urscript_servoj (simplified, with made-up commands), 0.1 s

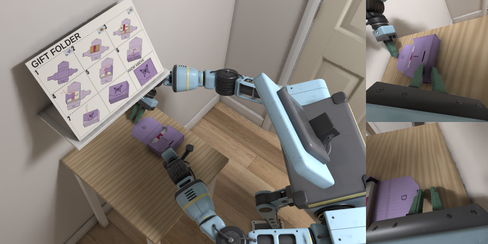R joints 104 40 -61 41 -74 61 -64, 747 -385 19, 50 51 -70, 76 -65 7, 19. L joints 110 3 -86 68 -84 38 -85, 589 -191 37, 14 -78 -61, -58 43 -69, 21. Torso joints 323. Base. Camera 602 549 1311, -5 -57 -82, -100 5 2
right: servoj([1.8070, 0.6995, -1.0688, 0.7076, -1.2919, 1.0686, -1.1190])
right: rq_move(211)
left: servoj([1.9116, 0.0449, -1.5059, 1.1790, -1.4620, 0.6606, -1.4884])
left: rq_move(206)
set_torso([0.323])
set_base([0.000, 0.000, 0.0000])

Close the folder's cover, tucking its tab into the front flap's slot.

right: servoj([1.8176, 0.6971, -1.0697, 0.7054, -1.2910, 1.0827, -1.1134])
right: rq_move(209)
left: servoj([1.9082, 0.0343, -1.5125, 1.1566, -1.4560, 0.6782, -1.4904])
left: rq_move(209)
set_base([0.000, 0.000, 0.0001])
